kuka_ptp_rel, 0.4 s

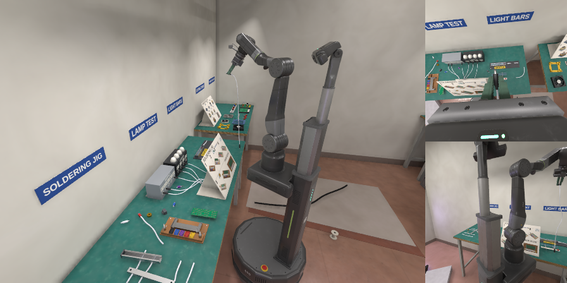R joints 14 10 49 22 95 -37, 513 -90 1471, 47 27 -84, 50 -87 0, 10. Torso joints 528. Base. Camera -454 1100 1666, 62 -65 -43, -73 -69 -1

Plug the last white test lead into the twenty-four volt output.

PTP_REL {A1 -10.46, A2 4.78, A3 -3.92, A4 -4.07, A5 -5.74, A6 8.21}
GRIP(0.4)
